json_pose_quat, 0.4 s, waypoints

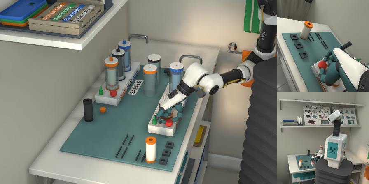R 345 -315 873, 3 1 -100, 94 -33 3, 13, tips 17 29 105, 17 68 107, 7 45 63, -10 43 56, -22 42 51. Base. Camera 1228 858 1889, -46 -72 -51, -84 54 -1
{"arm": {"position": [0.345, -0.315, 0.873], "rotation": [0.004, 0.816, 0.578, 0.017], "gripper": 0.013, "thumb": [0.017, 0.029, 0.105], "index": [0.017, 0.068, 0.107], "middle": [0.007, 0.045, 0.063], "ring": [-0.010, 0.043, 0.056], "little": [-0.022, 0.042, 0.051]}, "base": [0.000, 0.000, 0.000]}

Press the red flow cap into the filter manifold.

{"arm": {"position": [0.347, -0.317, 0.873], "rotation": [0.001, 0.816, 0.578, 0.016], "gripper": 0.000, "thumb": [0.022, 0.059, 0.088], "index": [0.025, 0.033, 0.085], "middle": [0.007, 0.045, 0.064], "little": [-0.021, 0.042, 0.051]}, "base": [0.000, 0.000, 0.001]}
